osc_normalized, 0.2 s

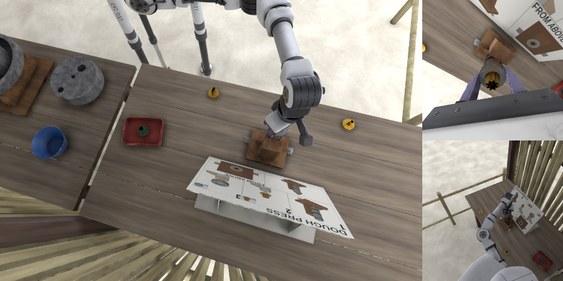R 716 365 204, -1 0 -100, 45 -89 0, 53. Base. Camera 939 178 901, -29 -3 -96, 11 99 -6

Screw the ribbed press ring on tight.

[0.004, 0.004, -0.002, -0.010, -0.006, -0.007, -0.20, 0.000, 0.000, 0.000]
